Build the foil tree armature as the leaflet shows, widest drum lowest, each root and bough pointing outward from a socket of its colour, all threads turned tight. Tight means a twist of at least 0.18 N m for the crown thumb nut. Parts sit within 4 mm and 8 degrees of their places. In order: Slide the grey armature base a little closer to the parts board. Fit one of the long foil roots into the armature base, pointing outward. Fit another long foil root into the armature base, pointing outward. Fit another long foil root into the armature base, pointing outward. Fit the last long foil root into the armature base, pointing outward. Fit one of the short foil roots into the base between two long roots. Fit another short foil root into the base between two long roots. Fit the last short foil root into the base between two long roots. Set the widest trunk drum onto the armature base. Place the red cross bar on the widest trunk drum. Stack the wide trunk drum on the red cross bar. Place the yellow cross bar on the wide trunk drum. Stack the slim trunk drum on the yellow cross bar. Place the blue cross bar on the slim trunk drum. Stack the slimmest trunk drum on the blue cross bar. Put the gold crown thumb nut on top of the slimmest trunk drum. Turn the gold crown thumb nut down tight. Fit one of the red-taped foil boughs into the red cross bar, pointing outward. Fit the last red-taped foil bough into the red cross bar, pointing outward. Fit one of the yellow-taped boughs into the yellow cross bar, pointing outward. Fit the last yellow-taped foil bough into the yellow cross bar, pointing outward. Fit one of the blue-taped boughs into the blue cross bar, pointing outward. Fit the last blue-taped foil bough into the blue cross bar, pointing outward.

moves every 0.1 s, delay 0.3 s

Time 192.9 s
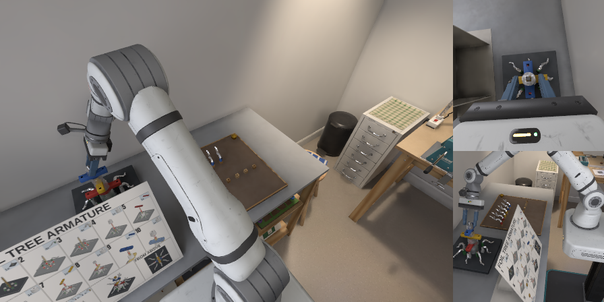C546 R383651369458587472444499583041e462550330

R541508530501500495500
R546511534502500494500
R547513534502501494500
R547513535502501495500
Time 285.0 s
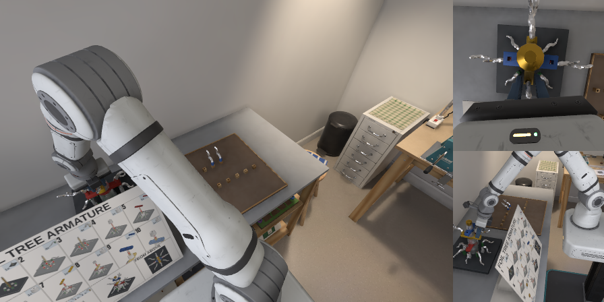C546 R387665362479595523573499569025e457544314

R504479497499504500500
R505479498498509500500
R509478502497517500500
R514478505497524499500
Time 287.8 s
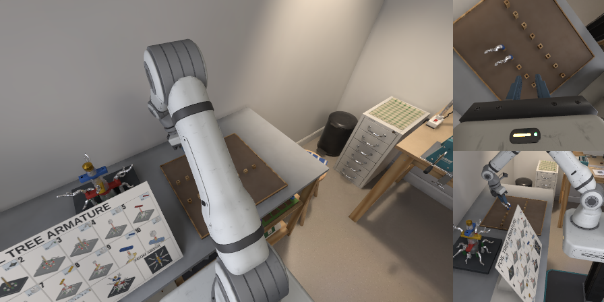C546 R466667401538592490499490401028e478553346

R521520513502529495500
R513521510502526496500
R506520505502519497500
R502517502501511498500
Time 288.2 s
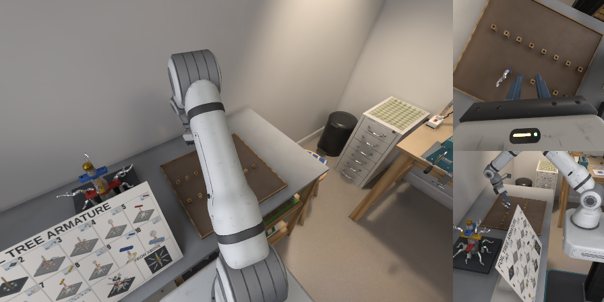C546 R481674409536590475452495413028e485562357

R500510500
R500504500500501500500
hold
hold
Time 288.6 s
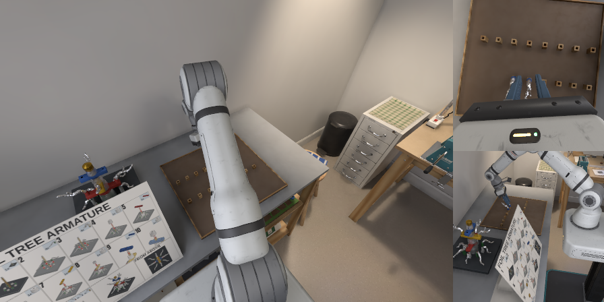C546 R485681412532589468430499429028e487570363

hold
R500506500
R500511499
R500517499500501500500
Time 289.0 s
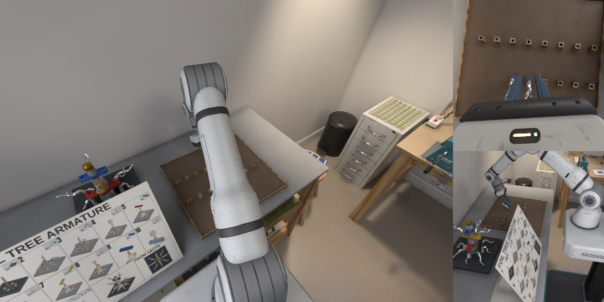C546 R485683412531589467428499430028e487570364

R500518500
R500517500
R500513500
R500508500
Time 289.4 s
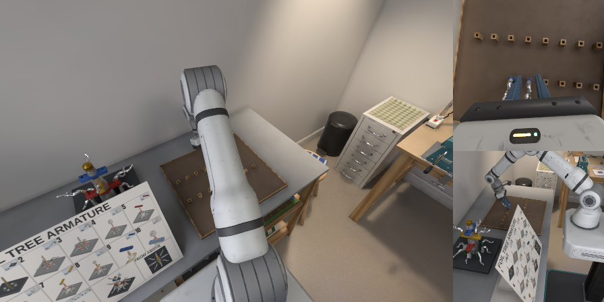C546 R485688412531589467428499431028e487573365

R500504500
hold
hold
R500500500500500500484
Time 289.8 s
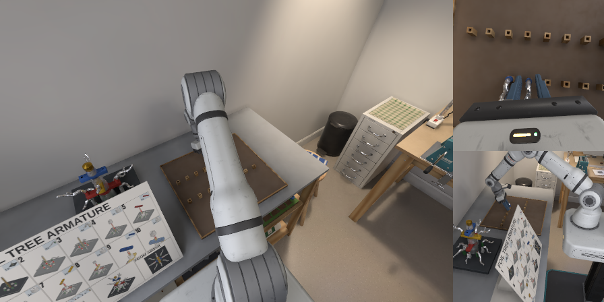C546 R485693412531589467428499431028e486576367

hold
hold
hold
hold
hold
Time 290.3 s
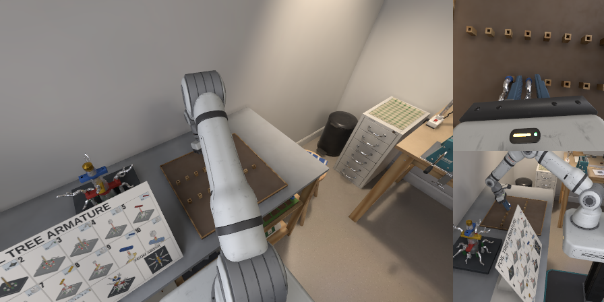C546 R485693412531589467428499431022e486577367

R500497500
R500493500
R500490500
R500488500
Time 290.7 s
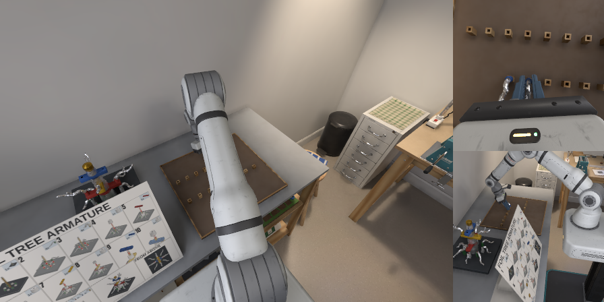C546 R485693412531589467428499431013e486577367

R500484500
R499481500500499500500
R494479499500494501500
R487479497500489501500
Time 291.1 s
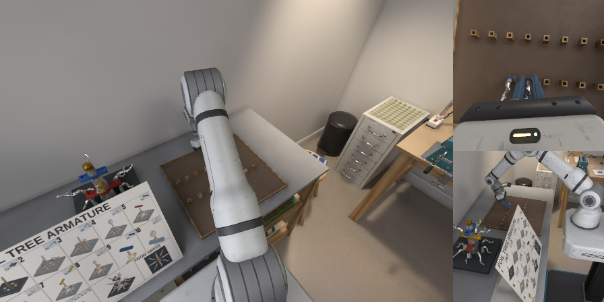C546 R485689412531589467428499431013e486575366

R473477493500485501500
R462475490500484500500
R454474489501483501500
R451476488501484501500
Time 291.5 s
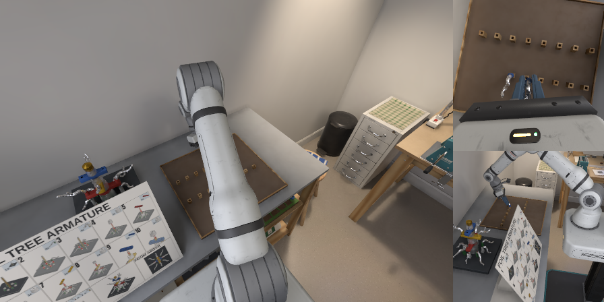C546 R481681411533589470435499424013e485569362

R450477487501484501500
R450478487500485501500
R450478487500485502500
R450478487501485502500
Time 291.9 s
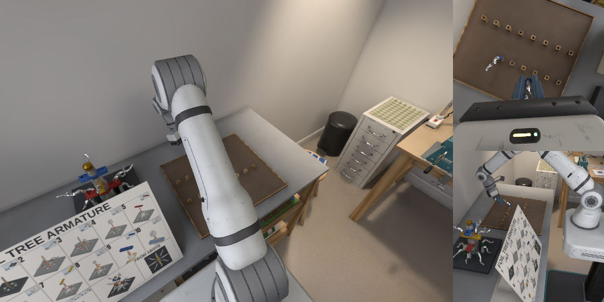C546 R463671407538590479454499411013e476563354

R449478486501485502500
R449478486501486501500
R449479487501486501500
R450479486501486502500
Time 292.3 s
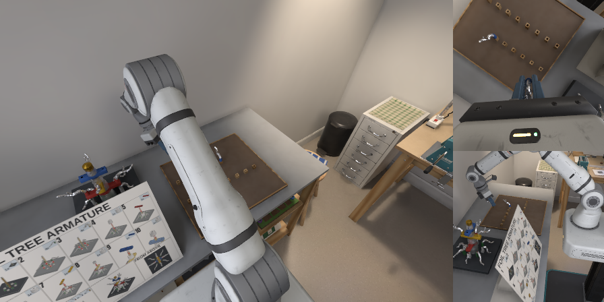C546 R442662401540591489474499403013e467559345

R449479485501485502500
R449479485502485502500
R449479484502485502500
R449479484502485502500
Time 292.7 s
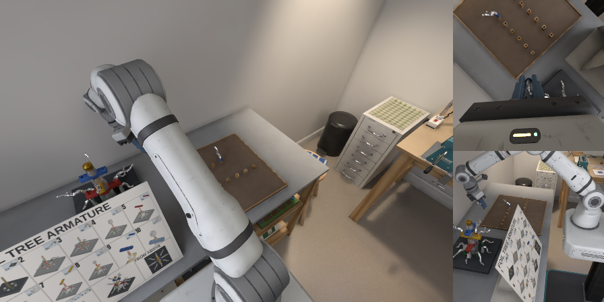C546 R422653395540592498494500400013e458559338

R450480483502485502500
R449481482502484502500
R450483479501483502500
R451486476501483501500
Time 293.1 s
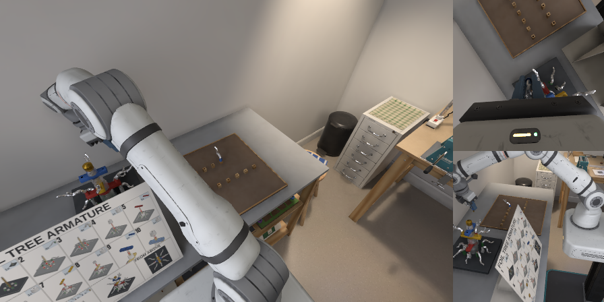C546 R404645390537593507513503401013e450560330

R456492471501483500500
R462500466500482500500
R473509462499481498500
R483516462499482497500
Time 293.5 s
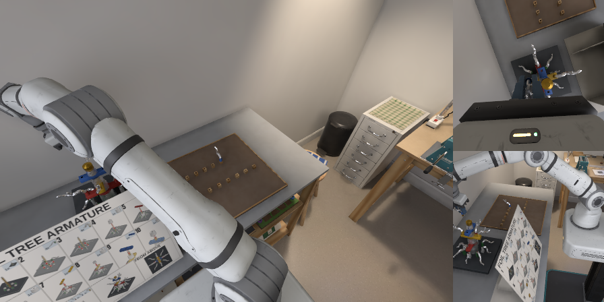C546 R381638380532593518538505407013e442564323

R492519468499483496500
R498517477499485497500
R503513490499489498500
R505510499499494499500
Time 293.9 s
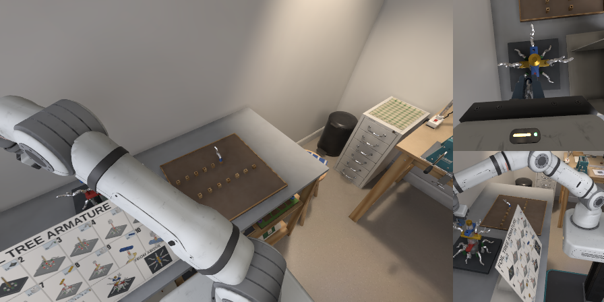C546 R372641367530592525557503418013e436565315

R505506503
hold
hold
R500499500
